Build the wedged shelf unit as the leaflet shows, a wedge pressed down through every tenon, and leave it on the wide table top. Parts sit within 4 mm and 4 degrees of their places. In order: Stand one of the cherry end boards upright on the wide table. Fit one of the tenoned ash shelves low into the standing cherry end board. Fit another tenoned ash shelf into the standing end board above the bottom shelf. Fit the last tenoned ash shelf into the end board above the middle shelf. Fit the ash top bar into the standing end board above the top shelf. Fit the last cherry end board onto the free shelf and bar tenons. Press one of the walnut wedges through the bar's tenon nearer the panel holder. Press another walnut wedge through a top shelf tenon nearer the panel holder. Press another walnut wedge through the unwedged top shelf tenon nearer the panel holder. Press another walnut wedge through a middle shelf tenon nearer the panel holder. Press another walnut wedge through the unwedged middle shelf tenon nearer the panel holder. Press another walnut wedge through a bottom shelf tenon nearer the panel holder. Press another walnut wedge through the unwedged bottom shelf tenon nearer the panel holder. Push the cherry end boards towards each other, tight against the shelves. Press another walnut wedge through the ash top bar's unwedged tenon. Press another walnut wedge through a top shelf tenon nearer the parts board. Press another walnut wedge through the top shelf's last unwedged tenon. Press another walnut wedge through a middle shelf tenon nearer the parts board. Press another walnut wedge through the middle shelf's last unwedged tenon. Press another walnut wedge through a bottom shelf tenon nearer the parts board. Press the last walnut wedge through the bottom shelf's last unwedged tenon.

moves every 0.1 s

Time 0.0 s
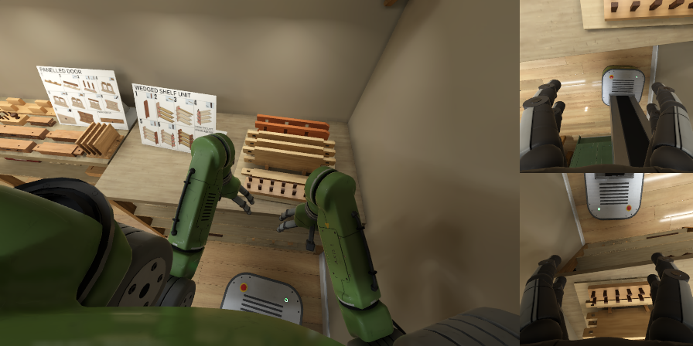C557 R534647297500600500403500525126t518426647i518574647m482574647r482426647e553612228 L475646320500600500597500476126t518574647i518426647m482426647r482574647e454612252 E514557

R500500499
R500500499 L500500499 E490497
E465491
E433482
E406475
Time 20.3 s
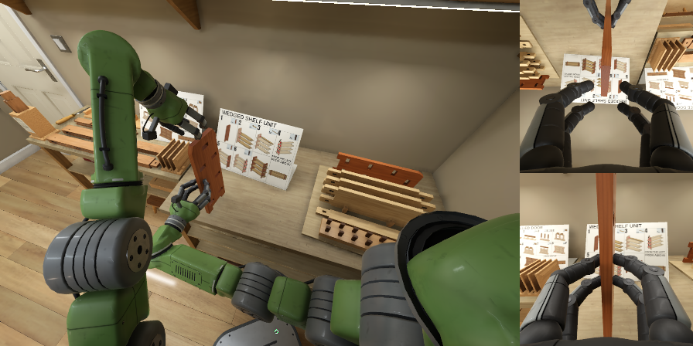C548 R447639362529500596596500471009t518489646i518515646m482514646r482489645e500625275 L451583370519587547407500537036t518526647i518474647m482474647r482526647e446571276 E482548

hold
R502498500
R502498499501499500500
R501498499
Ri500460474r500533480
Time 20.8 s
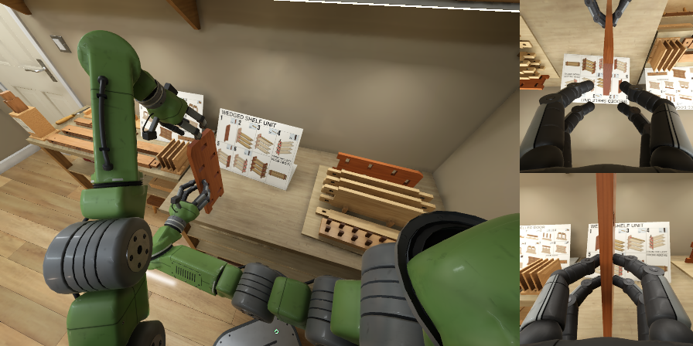C548 R446640362527500596596500473009t518489646i518515646m482514646r482489645e500625274 L450583370519587546407500537036t518526647i518474647m482474647r482526647e445571276 E482548

hold
hold
R503498499
hold
R503499500
R502499500501501499500
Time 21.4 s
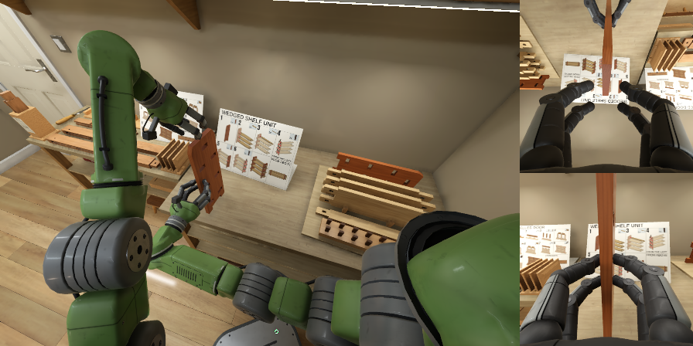C548 R447640362528500596596500472009t518489646i518515646m482514646r482489645e501626274 L450583370519587546407500537036t518526647i518474647m482474647r482526647e445571276 E482548

hold
R500498499501500500500
L502503499
Re499499501 L503510500499500501500e501511505
Re499498501 L503518501e501517507
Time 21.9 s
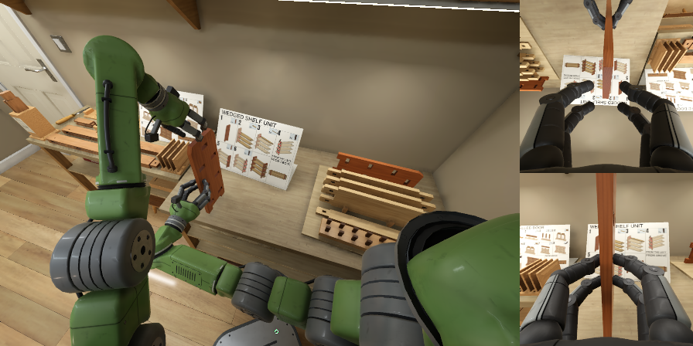C548 R447639363528500596596500472009t518489646i518515646m482514646r482489645e500625275 L451586370518587546407500537036t518526647i518474647m482474647r482526647e446573277 E482548

L504524501498501502500
L503525501
L502521500
L501516498
Rr500533481 L501512498
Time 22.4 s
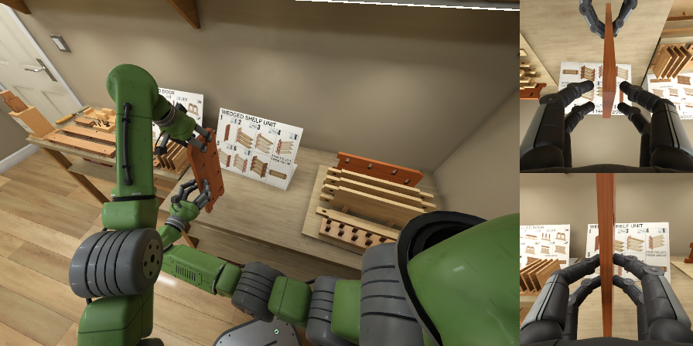C548 R447639362528500596596500472009t518489646i518515646m482514646r482489645e500625275 L451597370517588544407499538036t518526647i518474647m482474647r482526647e446581276 E482548

L501507498
L501503499
hold
hold
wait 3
L503499499
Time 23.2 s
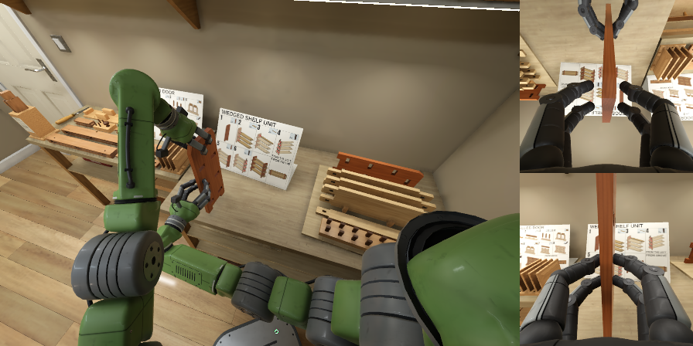C548 R447639363528500596596500472009t518489646i518515646m482514646r482489645e500625275 L451599371517588544407499538036t518526647i518474647m482474647r482526647e446582276 E482548

L504499499
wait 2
Rt500528483i500460473r500532482
Lt500498500i500503500m500503500r500497500
Lt500495500i500506500m500506500r500494500
hold
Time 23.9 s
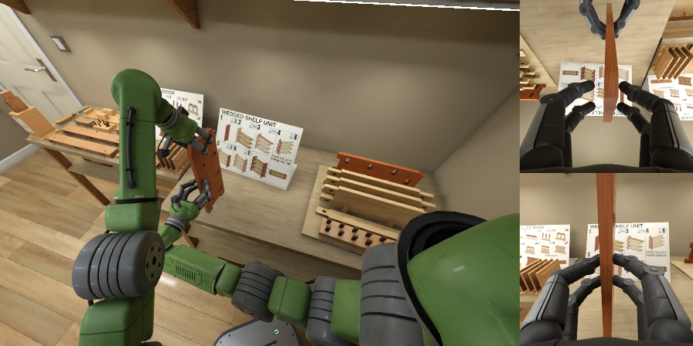C548 R447639363528500596596500472009t518489646i518515646m482514646r482489645e500625275 L452599371517588544407499538032t518524647i518476647m482476647r482524647e447582276 E482548

Lt500495500i500506500m500506500r500494500
Lt500495500i500506500m500506500r500494500
Lt500495500i500506500m500506500r500494500
Lt500495500i500506499m500506499r500494499
Lt500495500i500506499m500506499r500493499
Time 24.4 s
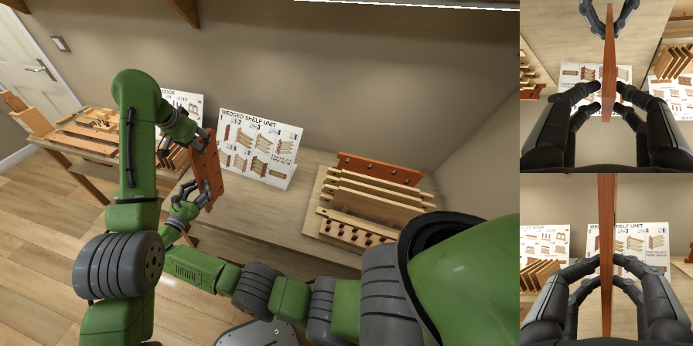C548 R447639362528500596596500472009t519489645i518515646m482514646r482489645e500625275 L452599371517588544407499538018t518517647i518484647m482484647r482517647e447582276 E482548

Lt500500499i500506500m500506500r500499500
Lt500499500i500501500m500501500r500499500
Lt500490496i500513494m500514494r500485494
Lt500478490i500526485m500527485r500469484
Lt500470483i500537475m500538474r500459473
Lt500471484
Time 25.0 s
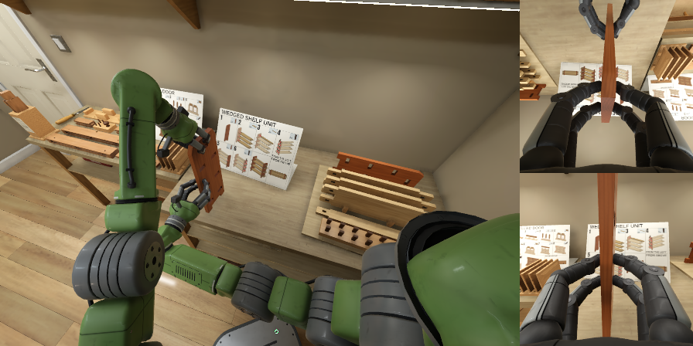C548 R447639362528500596596501472009t519489645i518515646m482514646r482489645e500625275 L452599371517588544407499538009t518514646i518489646m482488646r482513646e447582276 E482548

hold
Lt500473485m500537476r500461475
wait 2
Rt500518491i500473486m500476488r500521491
Rt500503499i500495499m500495499r500504499
Rt500499500i500501500m500501500r500499500
Rt500498500i500501500m500501500r500499500
Rt500498499i500501499m500501499r500499499
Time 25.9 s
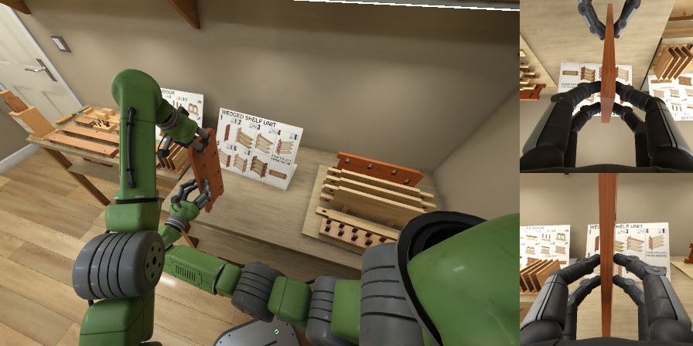C548 R447639362528499596596500472014t519487646i518517647m482516646r482486646e500625275 L452599371517588544407499538009t518514646i518489646m482488646r482513646e447582276 E482548

Rt500498499i500501499m500502499r500498499
R502500499t500493500i500505500m500506500r500494500
Rt500493501i500506500m500506501r500493501
Ri500504500m500504501
R501499499i500501500m500501501
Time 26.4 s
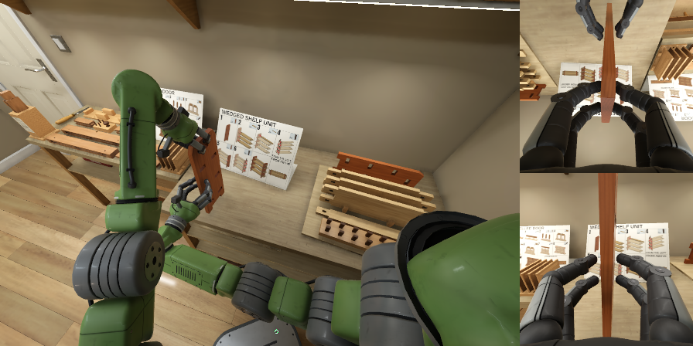C548 R447639362528499596596500472027t519480646i518523646m482522647r482480646e500625275 L452599371517588544407499538009t518514646i518489646m482488646r482513646e447582276 E482548

R500499497i500499500
R498499493t500499500
R499499486
R502498478
R509498474
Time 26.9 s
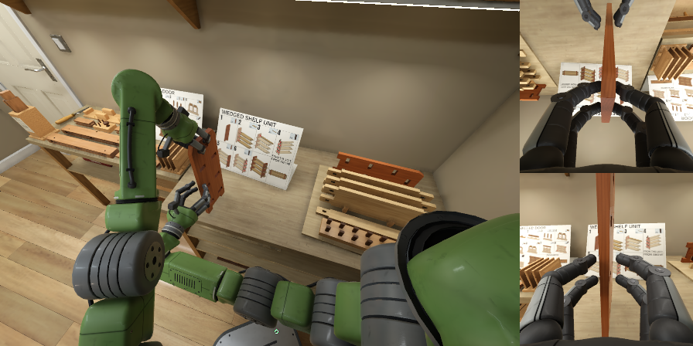C548 R447639357528499596596500472027t519479646i518522646m482522647r482479646e501625272 L452599371517588544407499538009t518514646i518489646m482488646r482513646e447582276 E482548

R523498477499502501500
R536498490497504502500 L499498499e498504504
R544498514495508503500 L495499501e496506507
R547497536494511503500 L489501504
R548497548493513504500 L481503507501499499500
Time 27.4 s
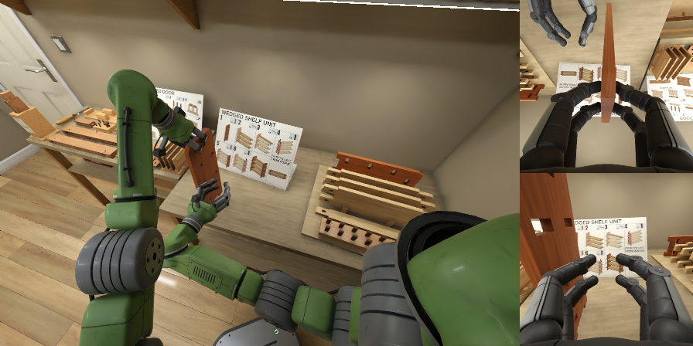C548 R465638359537507593593501463027t519479646i518522646m482522647r482479646e512629271 L449599372517588544407499538009t518514646i518489646m482488646r482513646e445584279 E482548

R550497550492513505500 L477504508
R554497546491513505500 L476503507502500499500
R558496541492514505500 L480501505502500499500
R562496537492514506500 L486499502
R565497534492514507500 L492499501501499500500
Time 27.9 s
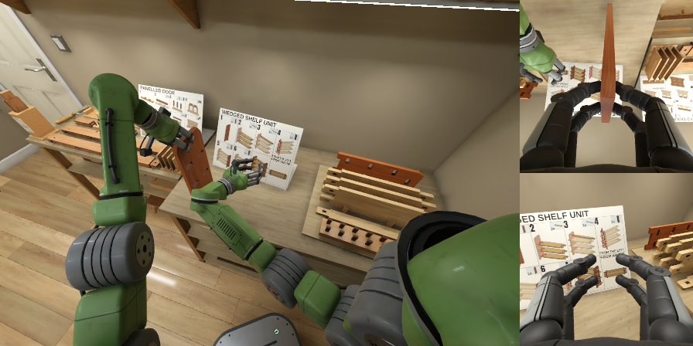C548 R499638384559527576579502439027t519479646i518522646m482522647r482479646e517625282 L438602376519587546407500537009t518514646i518489646m482488646r482513646e440584280 E482548

R568498528492514507500
R569498523492514507500 L501498499
R571498518492514508500
R572497512492514509500
R573498506492514509500
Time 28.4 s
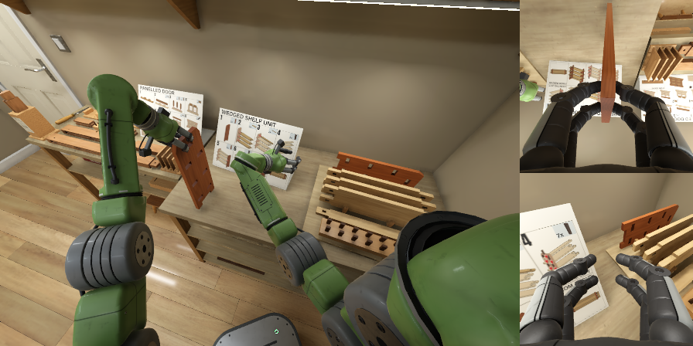C548 R537638394570547554560502420027t519479646i518522646m482522647r482479646e526621291 L437602376518587546407500537009t518514646i518489646m482488646r482513646e439584280 E482548

R572499500492515509500
R572499494492515510500
R572500489493515511500
R570500483493515512500
R568500477493516513500
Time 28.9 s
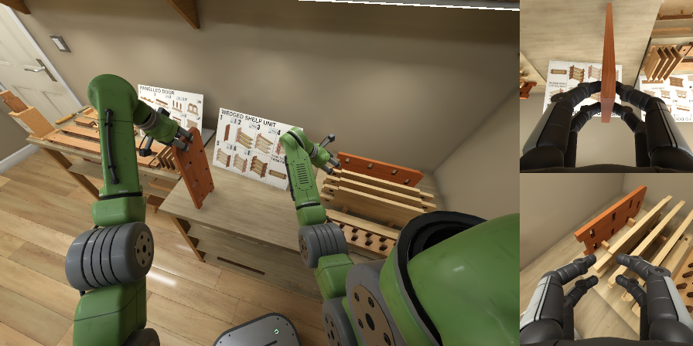C548 R571639390570565529538500408027t519479646i518522646m482522647r482479646e538617297 L437602376518587546407500537009t518514646i518489646m482488646r482513646e439584280 E482548

R567500472494517514500
R565500467495517516500
R561500461496518518500
R556502456497520520500
R550503454499522524500
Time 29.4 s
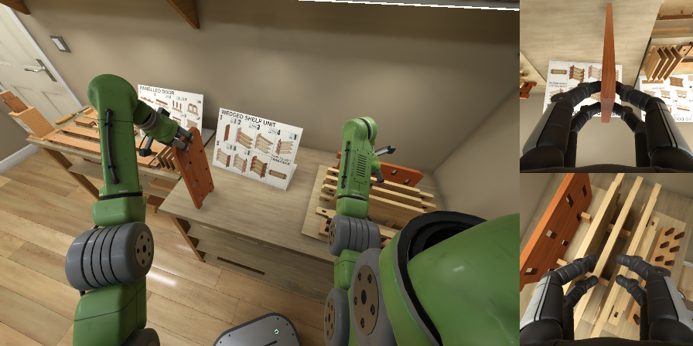C548 R607641368546589499502498400027t519479646i518522646m482522647r482479646e554610298 L437602376518587546407500537009t518514646i518489646m482488646r482513646e439584280 E482548

R540504458503524527500
R525505469507524528500
R511505483509521526500
R502503495508516519500
R497501501506510511500
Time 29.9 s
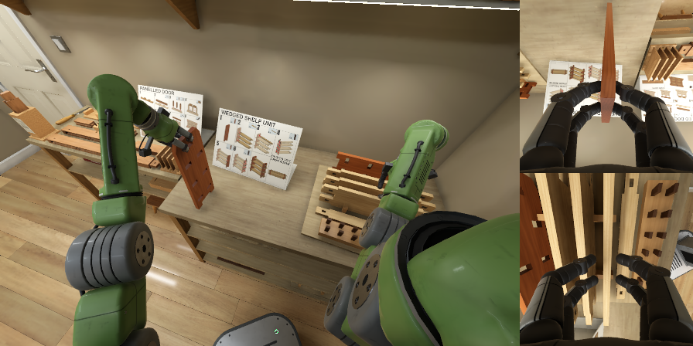C548 R615644358504600502465503406027t519479646i518522646m482522647r482479646e569599295 L437602376518587546407500537009t518514646i518489646m482488646r482513646e438584280 E482548

R496500501503504505500
hold
hold
R500499499
hold
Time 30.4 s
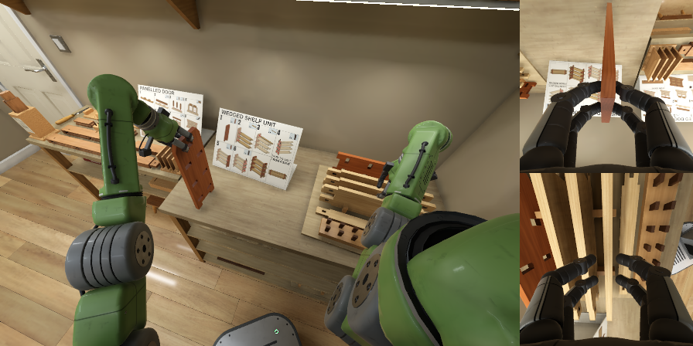C548 R615644358501600503464504407027t519479646i518522646m482522647r482479646e570599295 L437602376518587546407500537009t518514646i518489646m482488646r482513646e439584280 E482548

hold
hold
hold
R498499498 L497498498
R497499497
L498498497
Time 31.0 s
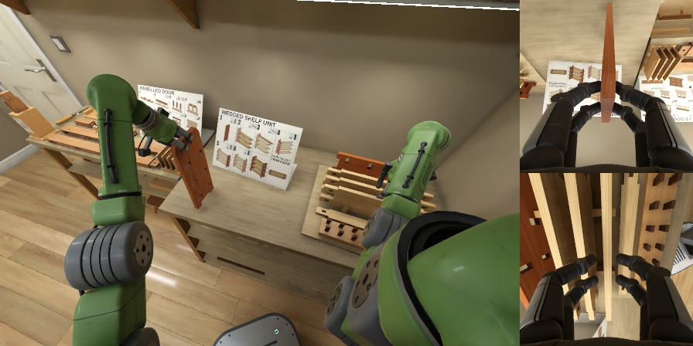C548 R614644358502600503464503407027t519479646i518522646m482522647r482479646e570599295 L436602376518587546407500537009t518514646i518489646m482488646r482513646e439584280 E482548

hold
hold
R500500499
R499504499501500500500 L499500498500500499500
R499508499 L499503499500499499500
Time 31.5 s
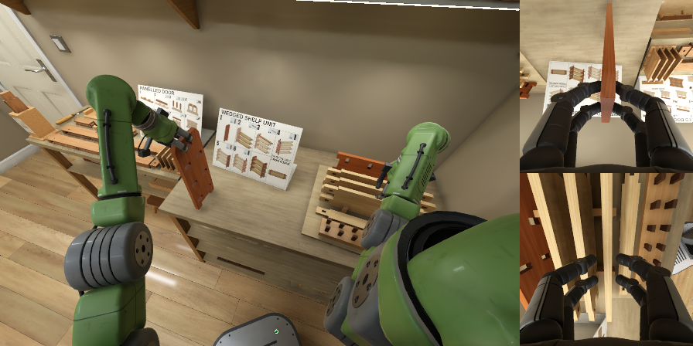C548 R614646358501600504464504407027t519479646i518522646m482522647r482479646e570600294 L436603376519587546407501536009t518514646i518489646m482488646r482513646e438584280 E482548

R499514498501501500500 L498506499500499499500
R499519498 L498507498
R499520498 L499505498
R499517499 L500502498
R499513499
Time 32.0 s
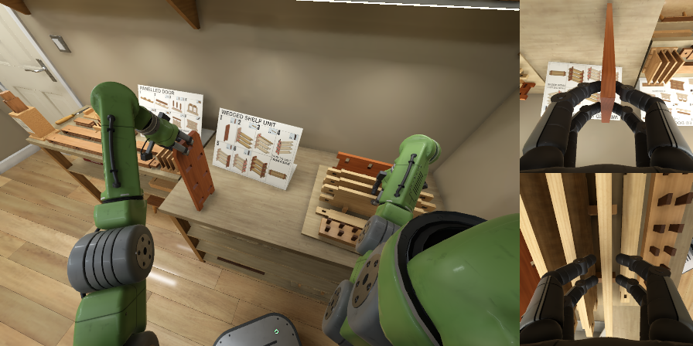C548 R614656358501600504463504407027t519479646i518522646m482522647r482479646e569605293 L436606376519587546407501536009t518514646i518489646m482488646r482513646e438586280 E482548

R500508499
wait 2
R499499499 L499498498
hold
Rt500502500i500498500m500496499r500502500
Rt500504500i500496500m500494499r500504500
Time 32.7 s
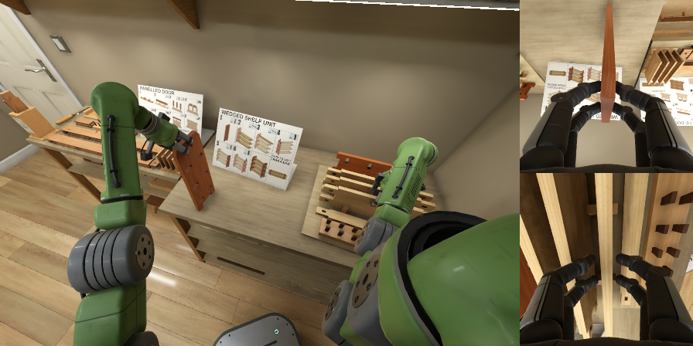C548 R614657359501600504463505407026t519479646i518521646m482521647r482479646e569606293 L436606376519587546407501536009t518514646i518489646m482488646r482513646e438587280 E482548

Ri500496500
Rt500504500i500496500m500495500r500504500
Rt500504500i500496500m500496500r500504500
Rt500504500i500496500m500496500r500504500
Rt500504500i500496500m500495500r500504500
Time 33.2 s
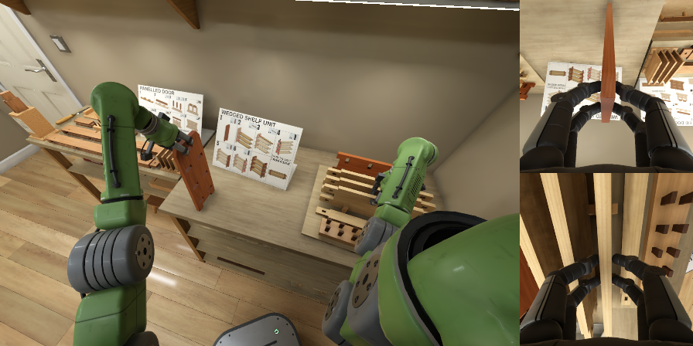C548 R614657359501600504463505407015t519485646i518516646m482515646r482485646e569606293 L436606376519587546407501536009t518514646i518489646m482488646r482513646e438587280 E482548

Rt500499500i500495500m500501500r500499500
Rt500505498i500492497m500491497r500508497
Rt500516493i500477489m500476488r500523489
Rt500526486i500465478m500464478r500537478
Rt500527484i500463476m500462475r500538475
R500497498t500526485r500537476
R499493498 L499499498501500499500
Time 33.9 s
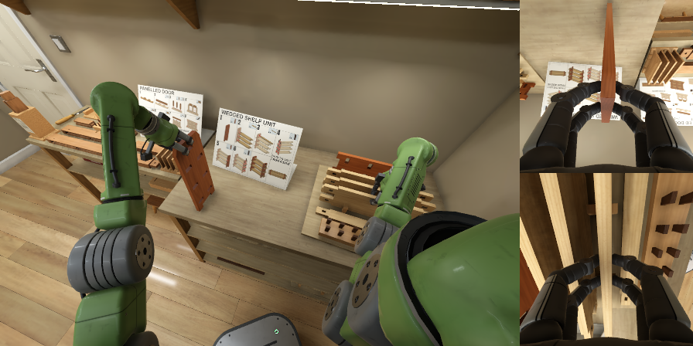C548 R614658358501600504463504407009t519488645i518513646m482513646r482488645e569606293 L436606376519587546407501536009t518514646i518489646m482488646r482513646e438586280 E482548

R499487499r500536477 L498500498
R498477498501500499500 L495502498500500499500t500474486m500538475r500461474
R496466496503500498500 L492504500499500497500
R489457492511500495500 L485504503498500495500
R480451488519501493500 L479505507497500493500
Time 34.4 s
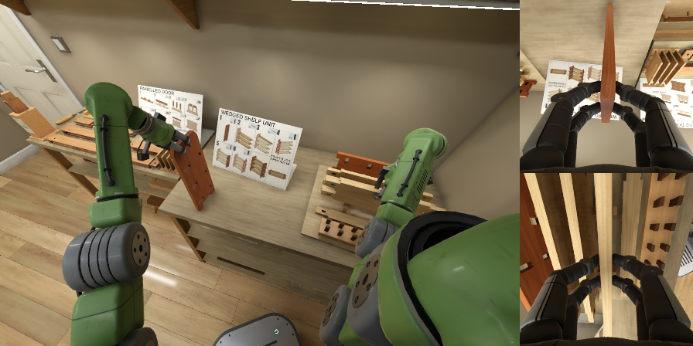C548 R613647358504600508463509408009t519488645i518513646m482513646r482488645e565603289 L434606377522586546407505536009t518514646i518489646m482488646r482513646e435585281 E482548

R475449484523503493500 L475506507497500492500
R474450484523506494500 L474507507497500492500
R477462491519516500500 L475508507497500492500e480495516
R483475499514526508500e494505492 L478508507496500493500e481496515
R488486505510533514500e498501500 L484508506497500495500e486496511
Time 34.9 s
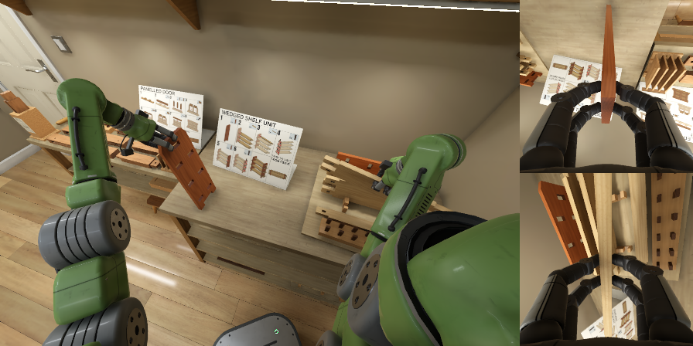C548 R602624354517589542450544426009t519488645i518513646m482513646r482488645e555610274 L422607382534585541408520535009t518514646i518489646m482488646r482513646e426580290 E482548

R491491508509537518500e499499503 L491507503498500497500e491499507
R492492508508539519500 L496505500
R491491507508539519500
R490491508508538519500 L499504496
R489492509509538520500
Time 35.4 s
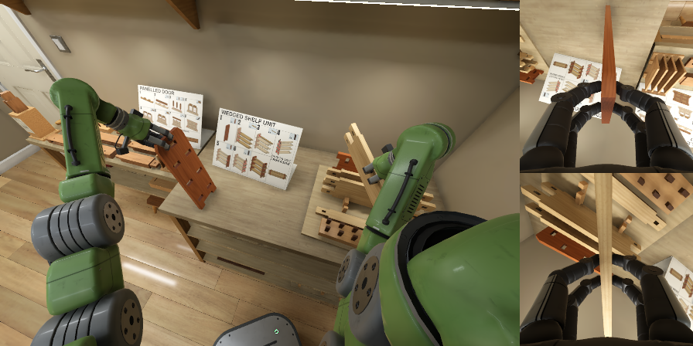C548 R596620358518588543403523492009t519488645i518513646m482513646r482488646e554609276 L418608383537584540409524535009t518514646i518489646m482488646r482513646e423579290 E482548

R489492509509539518500
R488493510508540516500
R487495511508541514500
R487496512509541512500
R486496511511541510500
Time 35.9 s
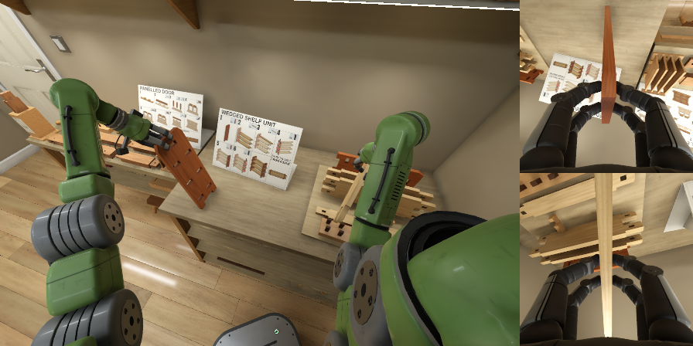C548 R590618365525588541422492563009t519488645i518513646m482513646r482488645e552608280 L418608383537584540409524535009t518514646i518489646m482488646r482513646e423579290 E482548

R485495510512541509500
R482495509513539508500
R476496509514535506500
R462500509513526504500
R447504509512516502500
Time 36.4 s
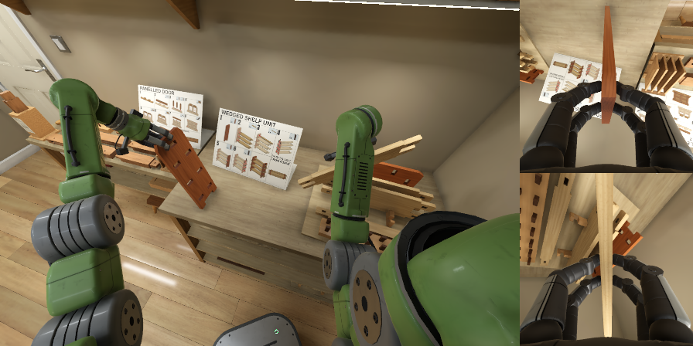C548 R579617371541583539479467592009t519488645i518513646m482513646r482488645e546607282 L418608383537584540409524535009t518514646i518489646m482488646r482513646e423579290 E482548

R436506505512509500500
R430506501512505499500
R428505495513503499500
R428505489514502500500
R434508481516503500500
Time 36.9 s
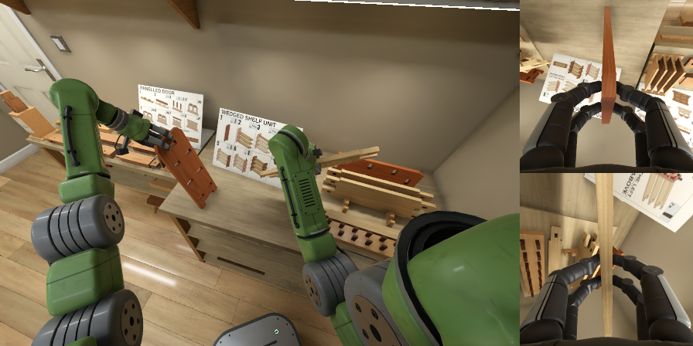C548 R546620372546573550488449585009t519488645i518513646m482513646r482488645e537612275 L418608383537584540409524535009t518514646i518489646m482488645r482513646e423579290 E482548

R442513475517504500500
R457528471519506498500
R471545470522509495500
R475555471527508492500
R470555472533503491500
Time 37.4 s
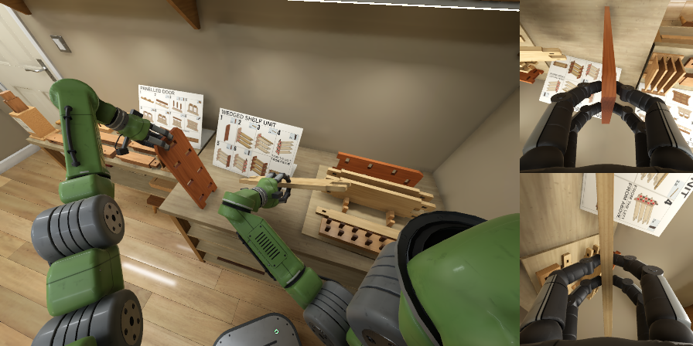C548 R520638357558544569492419558009t519488645i518513646m482513646r482488645e539624262 L418608383538584540409524535009t518514646i518489646m482488645r482513646e423579290 E482548

R459547475535493492500
R448539478533484494500
R445532481526481495500
R449528485519483497500
R459523493512488498500t500524487i500462475
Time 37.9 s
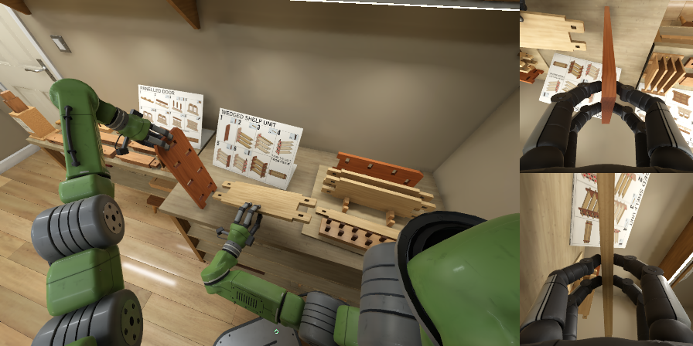C548 R493658347540496591476403506009t519488645i518513646m482513646r482488645e535635261 L418608383537584540409524535009t518514646i518489646m482488645r482513646e423579290 E482548

R471520501506493499500
R482514505
R491508505
R497502502
Re501511500
